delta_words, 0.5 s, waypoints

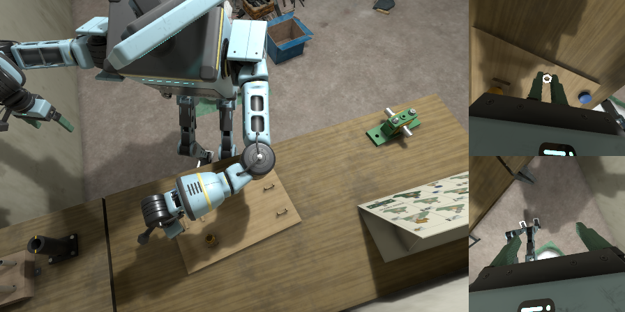R -648 726 461, 0 100 0, -99 0 16, 110. L -267 920 173, 0 100 0, -58 0 81, 16. Base. Camera 973, -7 91 42, 100 8 0

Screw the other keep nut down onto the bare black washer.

R right 0 L right 92 up 58 away 36 ccw 28 close 7 B500500500
